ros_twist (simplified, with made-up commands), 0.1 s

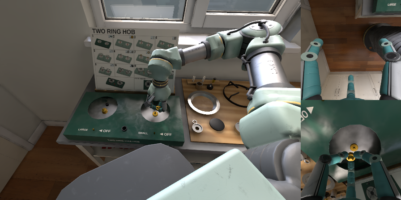R 419 -228 77, 0 0 -100, 100 4 0, 17, tips 0 -16 146, 14 8 146, -15 9 148. L 420 371 285, 0 0 -100, 0 -100 0, 142, tips 0 82 147, 71 -41 147, -71 -41 147. Base. Head -25 49. Camera 96 -32 559, 59 -28 -75, -43 -90 0

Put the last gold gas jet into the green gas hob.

right_twist: {linear: {x: 0.002, y: 0.009, z: -0.005}, angular: {x: 0.00, y: 0.00, z: 0.00}}
right_gripper: {position: 0.002}
right_thumb: {thumb_x: 0.000, thumb_y: 0.000, thumb_z: 0.000}
right_index: {index_x: 0.000, index_y: 0.000, index_z: 0.000}
right_middle: {middle_x: 0.000, middle_y: 0.000, middle_z: 0.000}
left_twist: {linear: {x: 0.000, y: 0.000, z: 0.000}, angular: {x: 0.00, y: 0.00, z: 0.00}}
left_gripper: {position: 0.142}
left_thumb: {thumb_x: 0.000, thumb_y: 0.000, thumb_z: 0.000}
left_index: {index_x: 0.000, index_y: 0.000, index_z: 0.000}
left_middle: {middle_x: 0.000, middle_y: 0.000, middle_z: 0.000}
cmd_vel: {linear: {x: 0.000, y: 0.000}, angular: {z: 0.00}}
head: {pan: 0.00, tilt: 0.00}
